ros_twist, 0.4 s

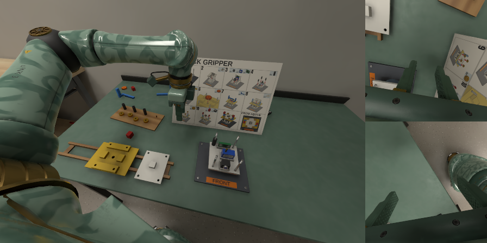R 387 -350 198, 1 0 -100, -100 5 -1, 110. L 479 207 139, 0 0 -100, 96 27 0, 35. Base. Head 29 46. Camera 185 39 445, 61 33 -72, 48 -88 0

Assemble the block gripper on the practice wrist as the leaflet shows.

right_twist: {linear: {x: 0.000, y: 0.000, z: 0.000}, angular: {x: 0.00, y: 0.00, z: 0.00}}
right_gripper: {position: 0.110}
left_twist: {linear: {x: 0.007, y: 0.222, z: -0.026}, angular: {x: -0.02, y: 0.00, z: -0.04}}
left_gripper: {position: 0.035}
cmd_vel: {linear: {x: 0.000, y: 0.000}, angular: {z: 0.000}}
head: {pan: 0.00, tilt: 0.00}
